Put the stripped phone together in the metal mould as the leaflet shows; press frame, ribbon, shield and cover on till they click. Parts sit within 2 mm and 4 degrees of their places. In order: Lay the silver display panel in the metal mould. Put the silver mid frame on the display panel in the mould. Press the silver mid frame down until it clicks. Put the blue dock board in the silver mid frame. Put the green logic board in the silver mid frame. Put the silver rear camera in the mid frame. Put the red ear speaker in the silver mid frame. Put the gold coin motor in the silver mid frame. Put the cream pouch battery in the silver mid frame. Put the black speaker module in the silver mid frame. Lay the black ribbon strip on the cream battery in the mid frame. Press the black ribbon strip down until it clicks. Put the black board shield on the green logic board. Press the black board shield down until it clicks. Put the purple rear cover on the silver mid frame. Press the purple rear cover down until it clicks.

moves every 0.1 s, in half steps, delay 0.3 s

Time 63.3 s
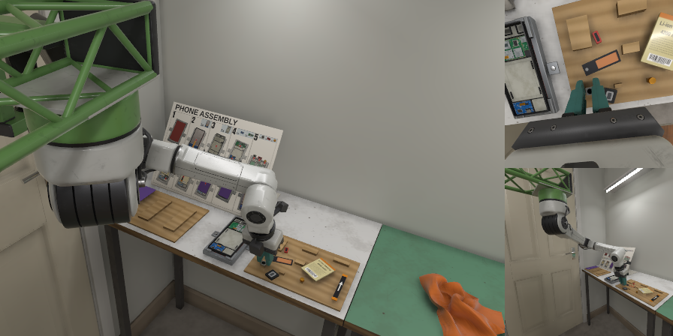C530 R520695467514595527589500454015e434615467

hold
R500494500
R500486500
R494470510
R486456529
R477456553
R467470577
R459484591
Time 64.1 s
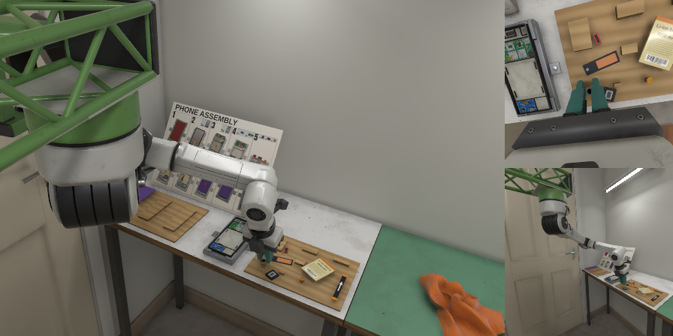C530 R519691469514595527589500454015e432611468

R457494597
R457500597
R456502599500498500500
R458506593
R462514584
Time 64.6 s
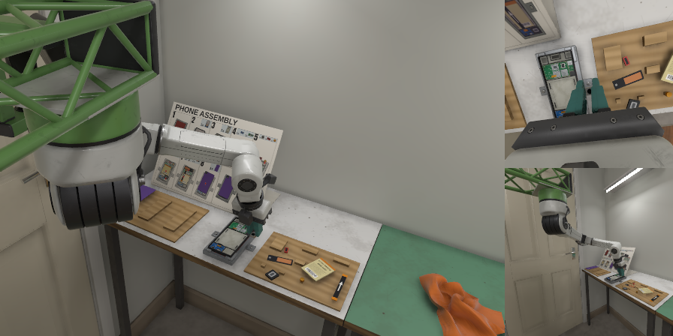C530 R510685490514595527589500454015e422605467

R471522566
R482526540
R493522517
R498512506
hold
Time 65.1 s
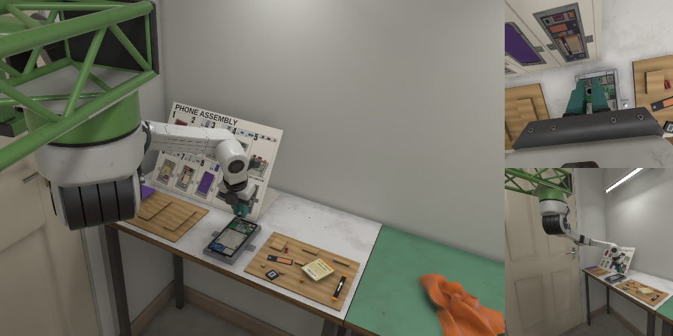C530 R500689511514595527589500455015e420608466

hold
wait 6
R500502500
R500506500
R500510500
R500508500e504498501
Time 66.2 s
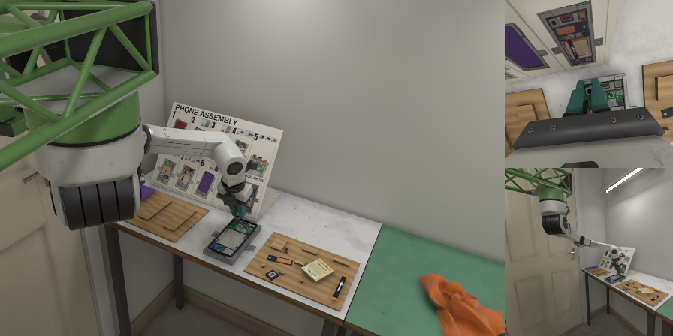C530 R500691513514595527589500455015e420609466

R500504500
hold
hold
R501500498500500500508
hold
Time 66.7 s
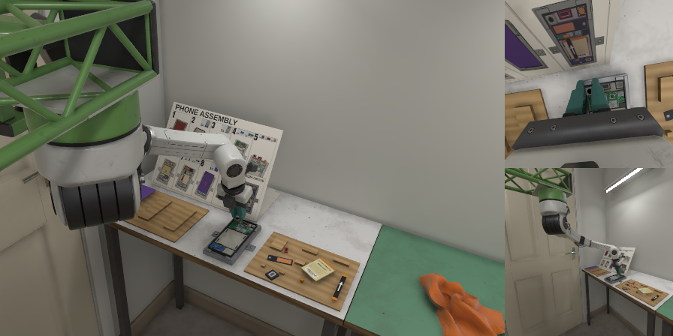C530 R500693513514595527589500455015e420609466

hold
hold
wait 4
R500494500500500500503
R500486500500498500500
R504474495497478492500
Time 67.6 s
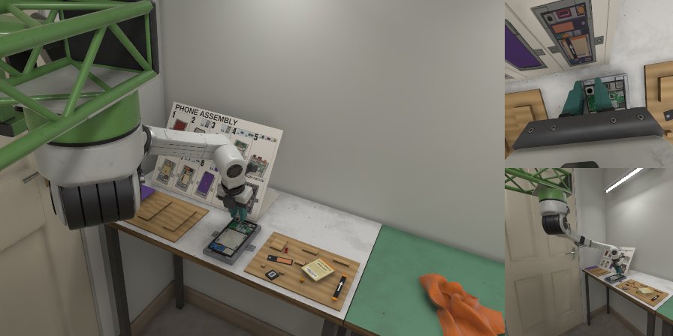C530 R500693513514595527589500455023e421609466

R511468489491458486500
R514472486486440481500
R517482483485432479500
R517490483483428478500e503516497
R520494482482428480500e506520496
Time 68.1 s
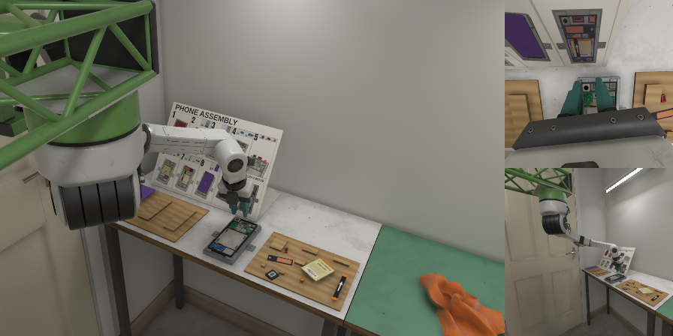C530 R502687511515596526598490480026e419609465

R520496482482428480500e509524495
R520498482482426480500
R517496485480426481500
R517498483480428481500
R517500483481428484500
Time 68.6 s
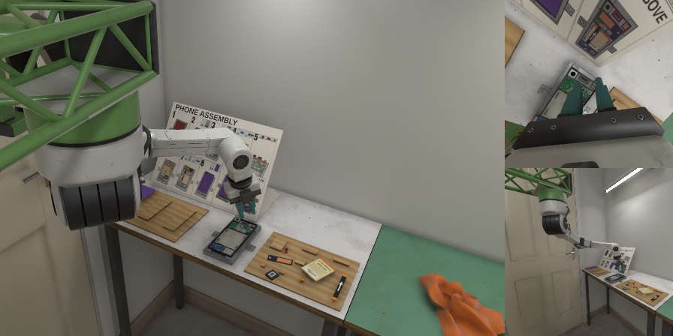C530 R506686507518596521585474546026e421615464

R517500483481426484500e509524493
R520500482481426484500
R517500483478426485500
R518500481478428485500
R517500483477428487500
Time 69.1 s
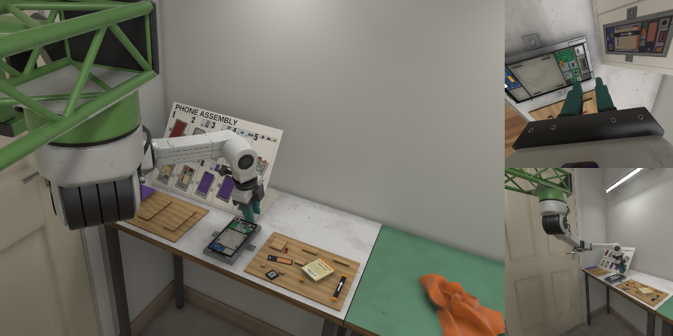C530 R511686502521596517534477591026e423623461

R520498482477426487500e514524491
R519500484477426488500e514522491
R517500483477426488500e515526489
R517500483476426490500e515528489
R518498481476428490500e516528487
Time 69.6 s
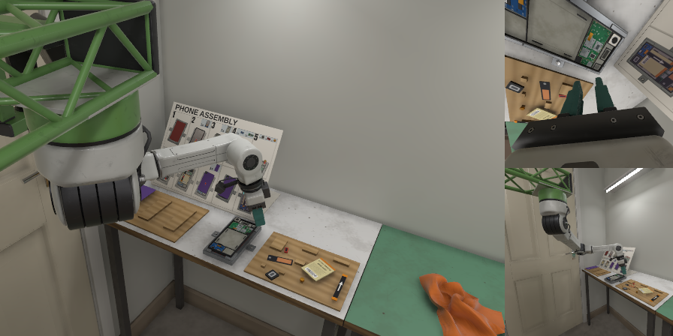C530 R516686498524597511468497595026e426630459

R518498481476428490500e516526487
R517500483476426490500
R519500484475426492500
R519500484474428494500
R518500481474428494500
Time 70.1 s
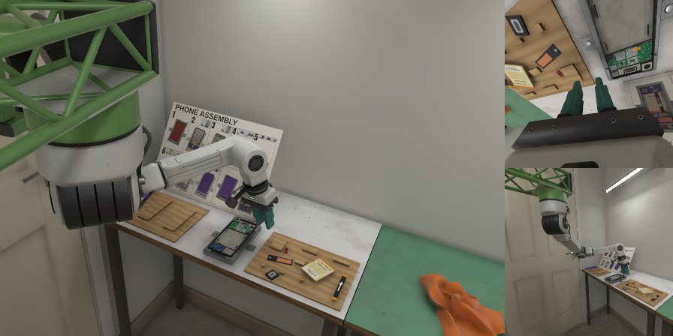C530 R521686493526596507417519553026e430637455

R517500483474428494500e519522486
R517498483474428494500e518520488
R517500483474428496500e520520487
R518502481471426497500e522524483
R519500484471426497500e524522484
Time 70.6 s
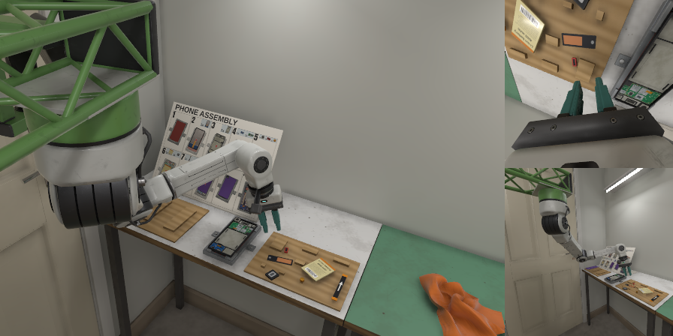C530 R525686489529596502405529486026e436644451

R520502482471428497500e522522483
R517504483473428498500e520522482
R517506483472428500500
R517508483472432500500
R517512485474438500500
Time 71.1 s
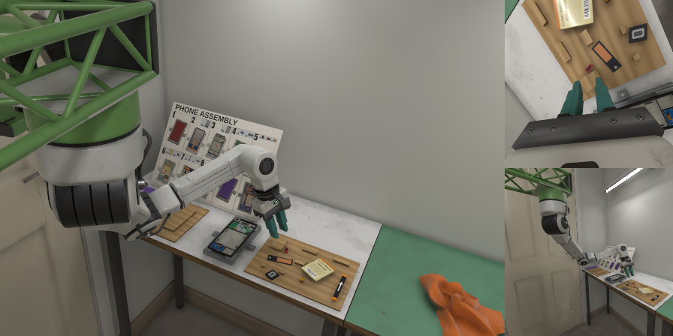C530 R530686485531595497436519425026e441650447

R512518487478452500500
R507520492487468501500
R503512497494484500500
hold
R500500500500500500500
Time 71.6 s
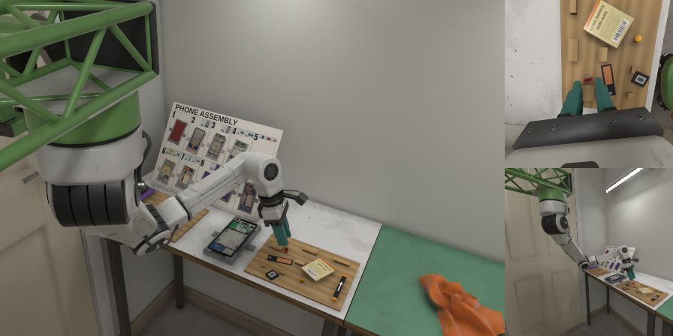C530 R534690481533594494479501402026e446655442

hold
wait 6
R511508500500500500503
R522518500500498500500
R523524501
R517524500e510498502
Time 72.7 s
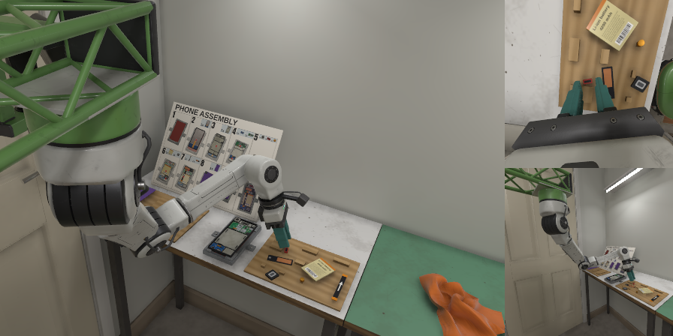C530 R535691481534594494482500402026e447655441

R509520499e504498501
R504514500
R500508500
hold
hold
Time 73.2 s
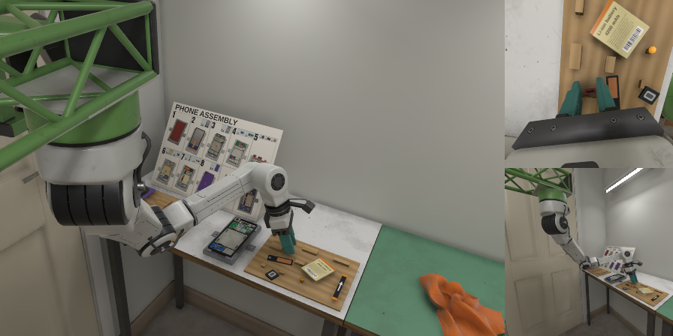C530 R538697482534594494482500402029e449655442

hold
R500500500500500500497
R500500500500500500496
hold
R501498498500500500497
hold
R500500500500500500497
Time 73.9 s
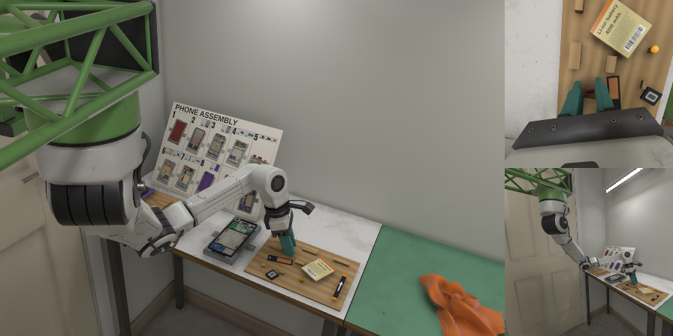C530 R538697482534594494482500402025e449655441

hold
R500500500500500500497
hold
hold
R500500500500500500496
R500500500500500500509
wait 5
R500490500
R497478501500502500500
R494462504500520500500
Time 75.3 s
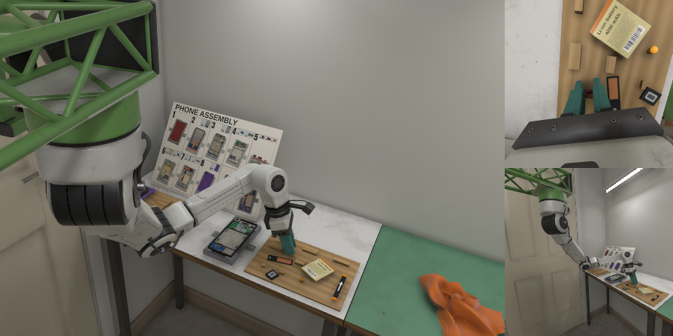C530 R539697481534594494482500402019e449655441

R490454509500544500500
R488460513500562500500
R486472514500572500500
R483484515500576500500e516448545
R483488517500576500500e520446542
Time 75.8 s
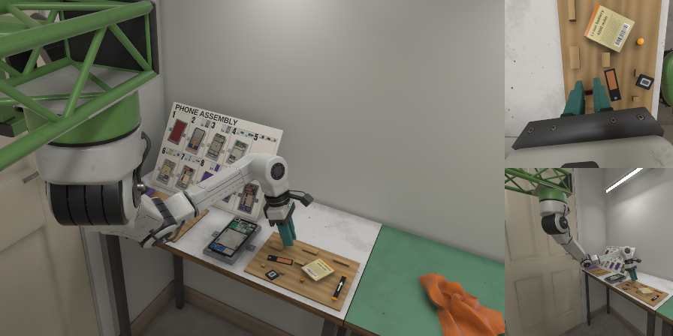C530 R537689483531594485457500410019e450649448

R483494515500576500500e526448536
R483496515500578500500
R483498515500578500500
R483496515501578498500
R481498514500578500500
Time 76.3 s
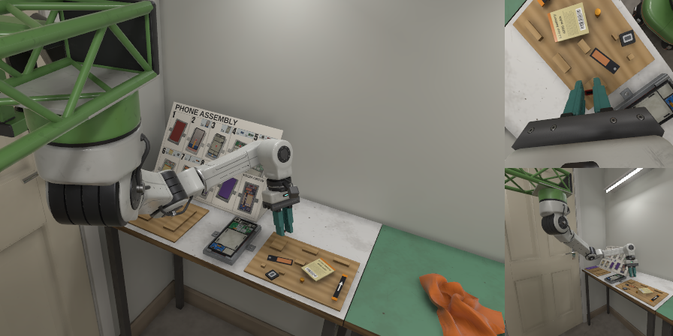C530 R532686487514594469409500458019e457635458

R481500514500578500500
R483500515500578500500
R483498515500576500500
R483498517503576499500
R483500517501578498500e514474508
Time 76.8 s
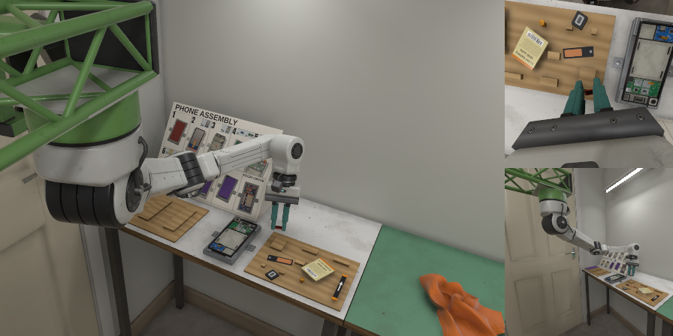C530 R528686491491594467404500527019e466625462

R483500515500578500500e510476508
R483498515500578500500
R483500515500578500500
R483498517500576500500
R483500515500576500500
